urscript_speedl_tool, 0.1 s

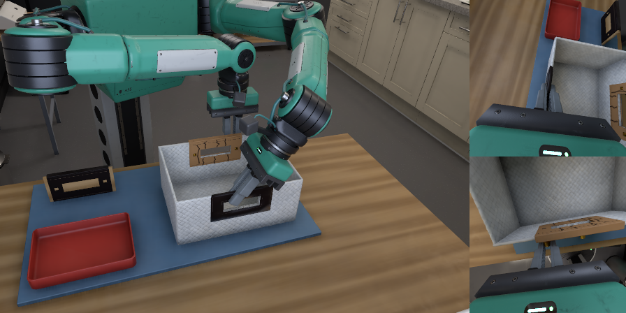R 17 493 764, 2 100 -5, -95 0 -32, 11. L 24 479 538, -54 82 -18, -32 0 95, 5. Camera 590, 3 58 81, 100 -5 0

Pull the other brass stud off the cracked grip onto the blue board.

speedl(in_tool([-0.078, -0.001, 0.000, 0.00, 0.00, 0.00]), a=5) # right
rq_move(255) # right
speedl(in_tool([0.000, 0.000, 0.000, 0.00, 0.00, 0.00]), a=5) # left
rq_move(254) # left
